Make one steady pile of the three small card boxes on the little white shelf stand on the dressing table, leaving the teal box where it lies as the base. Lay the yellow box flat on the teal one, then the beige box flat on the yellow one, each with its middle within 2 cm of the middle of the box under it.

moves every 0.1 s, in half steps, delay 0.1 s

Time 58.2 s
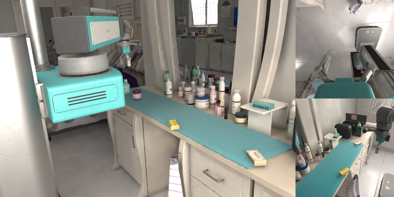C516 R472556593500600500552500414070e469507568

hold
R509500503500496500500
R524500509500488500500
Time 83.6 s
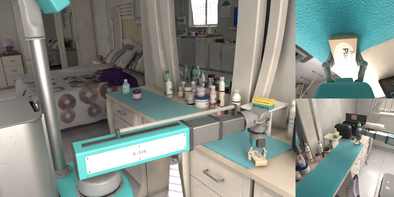C516 R616653510500600500600500503049e592604501

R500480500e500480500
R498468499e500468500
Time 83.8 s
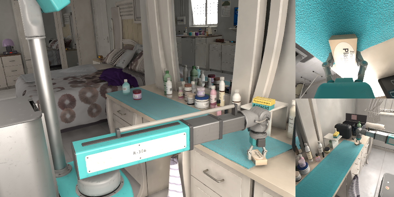C516 R616652510500600500600500503049e592603501

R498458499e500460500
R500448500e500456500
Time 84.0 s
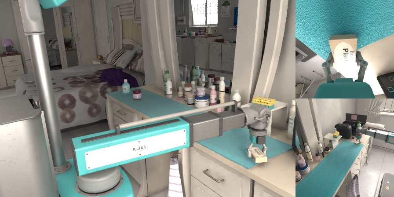C516 R616648510500600500600500503050e592600501

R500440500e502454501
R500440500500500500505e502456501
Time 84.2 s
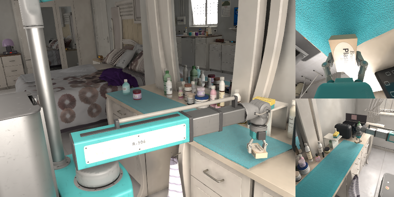C516 R616643510500600500600500503050e592595501

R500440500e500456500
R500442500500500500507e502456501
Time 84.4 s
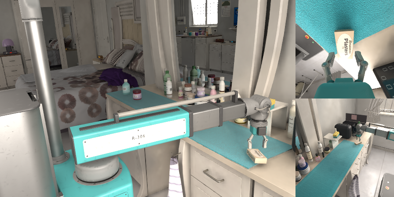C516 R616638510500600500600500503050e592590501

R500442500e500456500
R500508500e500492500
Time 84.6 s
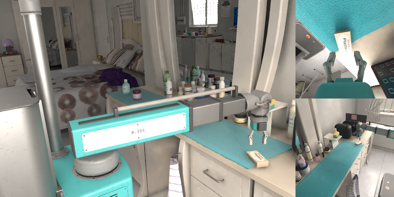C516 R616633510500600500600500503047e592585501

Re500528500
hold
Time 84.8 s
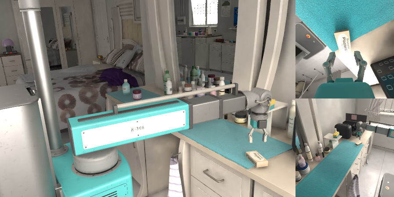C516 R616633510500600500600500503047e592583501

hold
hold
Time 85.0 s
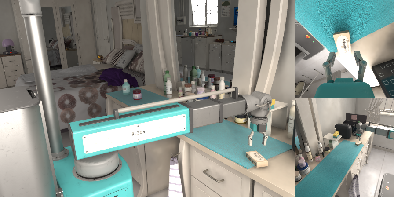C516 R616635510500600500600500503047e592587501

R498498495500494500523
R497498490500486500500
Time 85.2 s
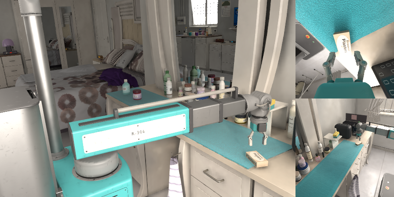C516 R616635510500600500600500504047e592586501

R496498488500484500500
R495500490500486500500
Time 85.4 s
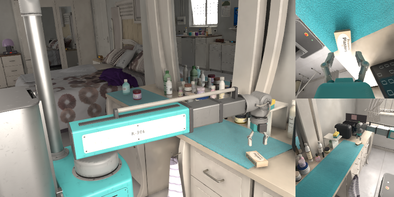C516 R615635509500600500600500509057e592586500

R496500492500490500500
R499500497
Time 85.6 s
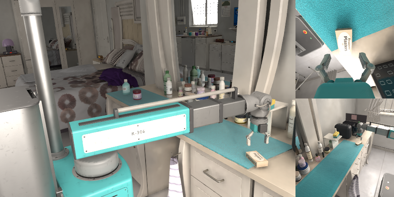C516 R615635508500600500599500514070e591586499

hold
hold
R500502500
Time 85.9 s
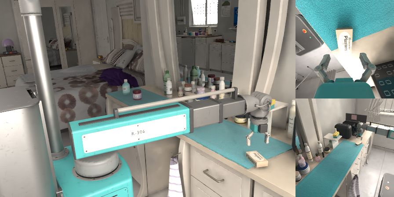C516 R615635508500600500599500515070e591586498

R500510500e501510498
R500524500e501526498
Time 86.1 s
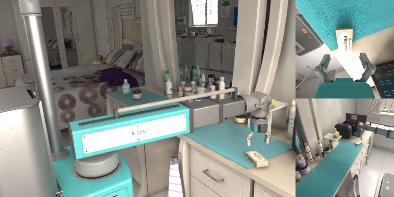C516 R615635508500600500599500515070e591586499

R500542500e501536498
R500554500e500544500
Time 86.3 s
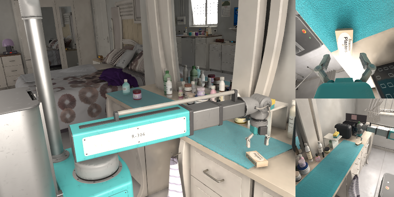C516 R615638508500600500599500515070e591589499

R500560500e500546500
R500556500e500544500
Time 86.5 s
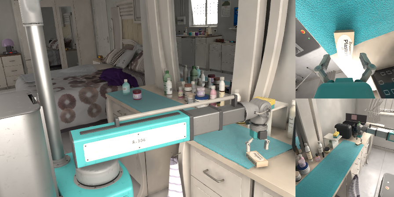C516 R615644508500600500599500515070e591594499

R500554500e500544500
R500544500e500544500
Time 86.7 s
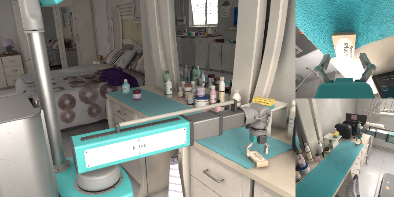C516 R615649508500600500599500515070e591599499

R500526500e500526500
hold
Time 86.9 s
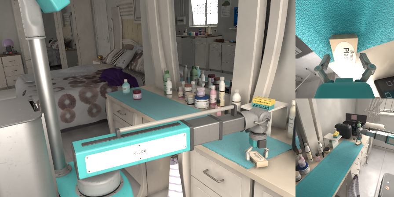C516 R615653508500600500599500515070e591603499

hold
hold
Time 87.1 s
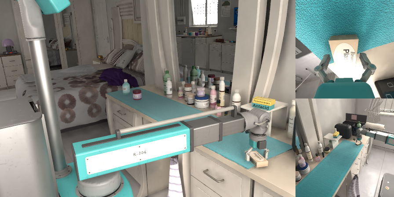C516 R615653508500600500599500515070e591605499

hold
R500498500500500500478
hold
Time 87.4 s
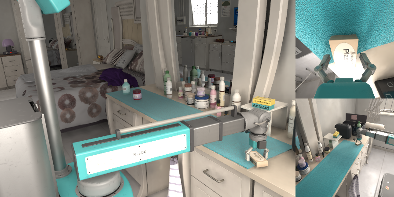C516 R615653508500600500599500515070e591604499

R500500500
hold
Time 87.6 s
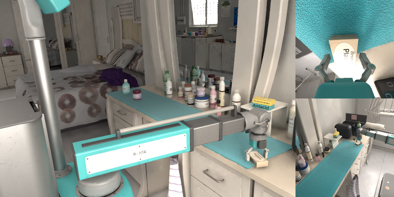C516 R615653508500600500599500515067e591604499

hold
hold
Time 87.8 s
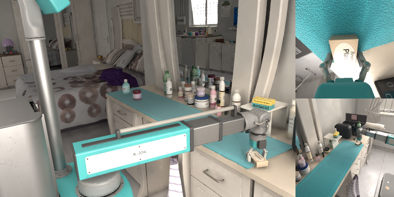C516 R615653508500600500599500515053e591604499

R500500500500500500496
hold
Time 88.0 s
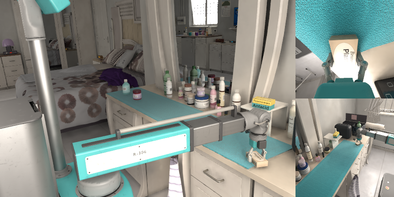C516 R615653508500600500599500515050e591604499

hold
hold
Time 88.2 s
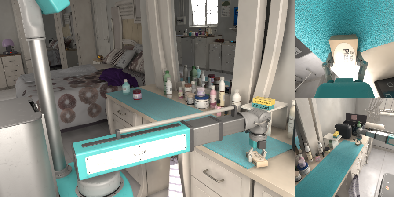C516 R615653508500600500599500515049e591604499

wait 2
R500498500
R500492500e501492498
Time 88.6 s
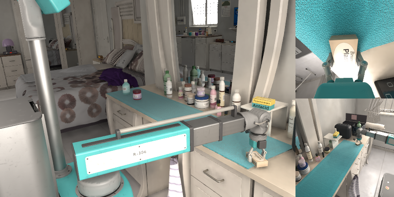C516 R615653508500600500599500515049e591604499

R500482500e501482498
R500470500e501470498
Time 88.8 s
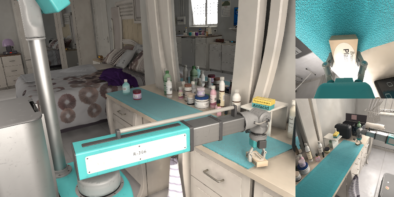C516 R615653508500600500599500515049e591604499

R500458500e501462498
R498450499e501456498
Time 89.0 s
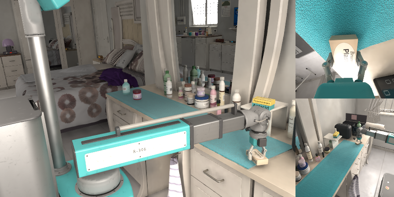C516 R615650508500600500599500515049e591601499

R498442499e499454497
R500440500e501456498
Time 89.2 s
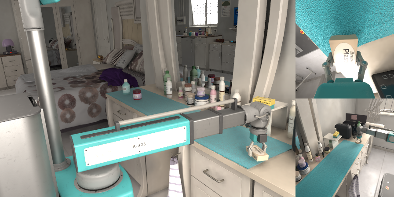C516 R615645508500600500599500515049e591596499

R500442500e500456500
R500440500e500456500
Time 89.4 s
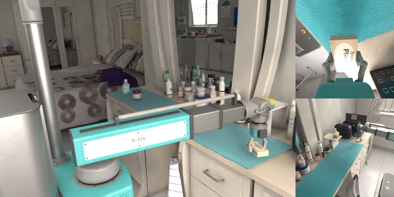C516 R615640508500600500599500515049e591591499

R500442500e501456498
R500442500e501456498
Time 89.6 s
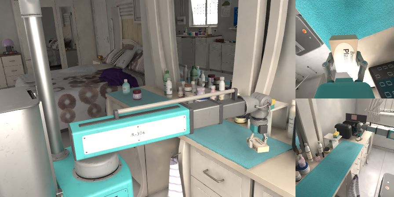C516 R615635508500600500599500515049e591586499

R500442500e501456498
R500440500e501456498
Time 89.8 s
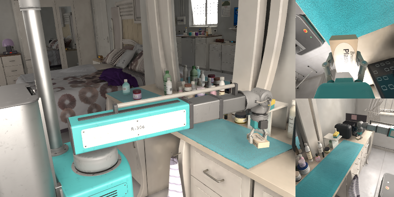C516 R615630508500600500599500515049e591581499

R500442500e500456500
R500442500e500456500
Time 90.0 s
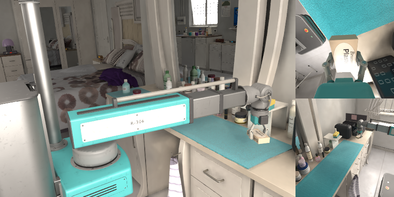C516 R615625508500600500599500515049e591576499

R500442500e500456500
R500442500e501456498
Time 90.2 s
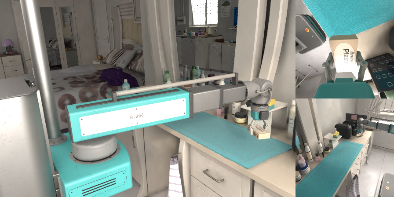C516 R615620508500600500599500515049e591571499

R500442500e501456498
R500442500e501456498
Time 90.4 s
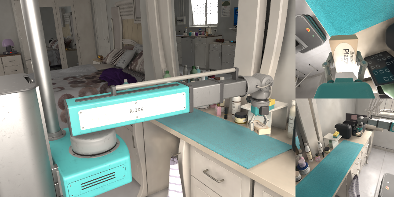C516 R615615508500600500599500515049e591566499

R500442500e500456500
R500446500e500456500
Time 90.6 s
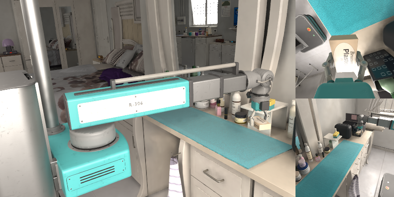C516 R615610508500600500599500515049e591561499

R500452500e500456500
R500464500e500466500
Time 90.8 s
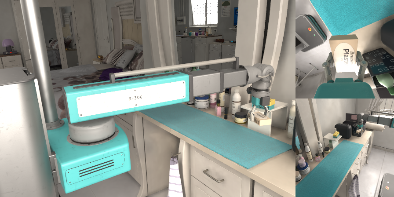C516 R615605508500600500599500515049e591556499

R500482500e501482498
R500496500
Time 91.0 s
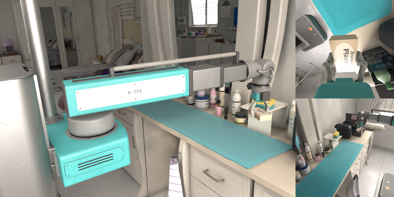C516 R615600508500600500599500515049e591552499

hold
hold
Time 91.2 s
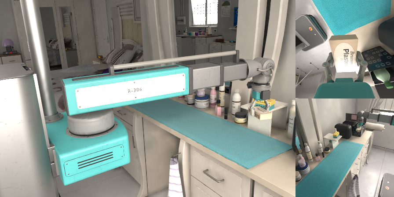C516 R615600508500600500599500515049e592551499

hold
R508498520500496500500
R519498541500490500500
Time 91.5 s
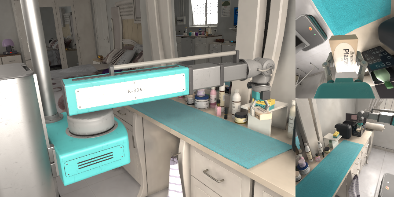C516 R615600508500600500599500515049e591551499

R532500568500484500500
R541500584502480501500
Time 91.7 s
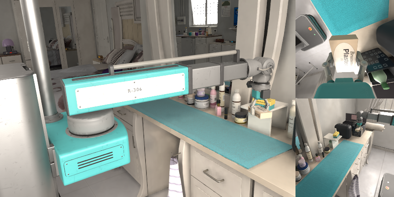C516 R617600512500600500598500518049e593551502

R545500591502478501500
R545500591500478500500
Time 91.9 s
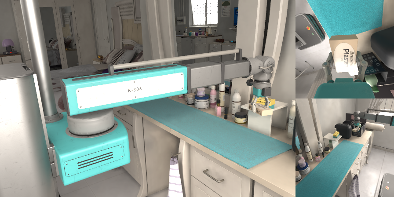C516 R621600521500600500597500526049e598551510

R544500593500478500500
R542500593502478501500
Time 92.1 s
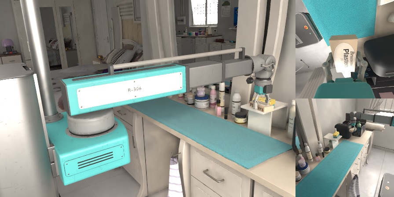C516 R626600531500600500594500534049e604551519

R543500591503478499500
R545500591501478498500
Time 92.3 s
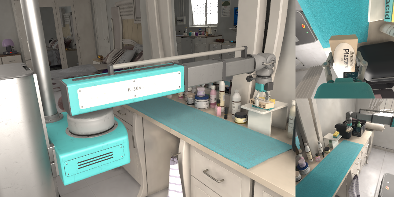C516 R631600541499600500591501541049e609551529

R545500591500478500500
R544500593500476500500
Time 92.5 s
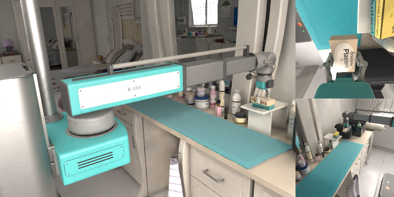C516 R636600550500600500587500549049e614551538

R543500591500478500500
R542500588502478501500
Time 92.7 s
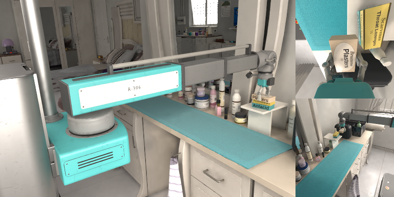C516 R641600560500600500583500556049e619551547

R535500573502482501500
R525500552501488498500
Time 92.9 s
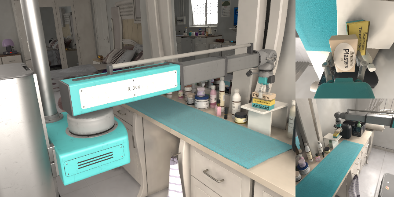C516 R645600570499600500578500563049e624551556

R512500526501494498500
R504500508
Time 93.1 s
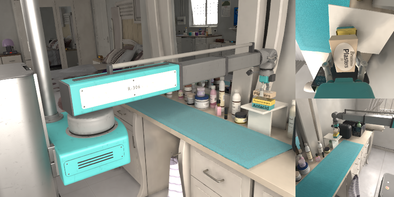C516 R648600576500600500575500566049e627551562

hold
hold
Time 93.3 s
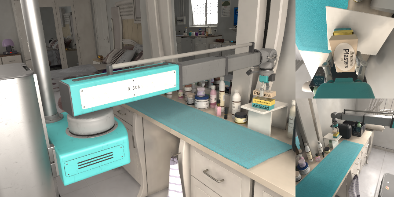C516 R649600577500600500574500567049e628551563

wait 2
R500502500
R500514500e500514500
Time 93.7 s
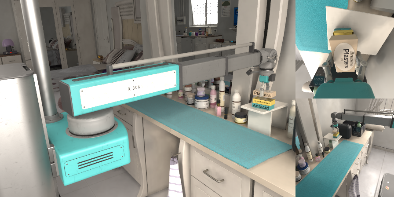C516 R649600577500600501574500567049e628551563

R500524500e500524500
R500524500e500524500
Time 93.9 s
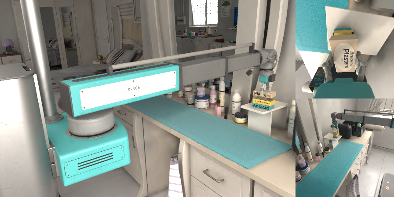C516 R649601577500600500574500567049e628552563

R498512499e500514500
hold
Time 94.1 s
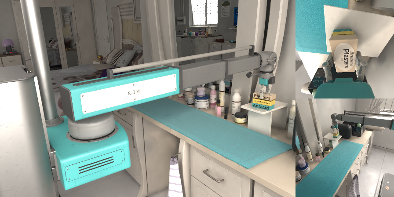C516 R649604577500600500574500567049e628555563

hold
hold
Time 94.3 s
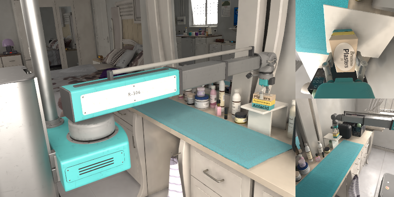C516 R649604577500600500574500567049e628556563

R500500500500500500521
hold
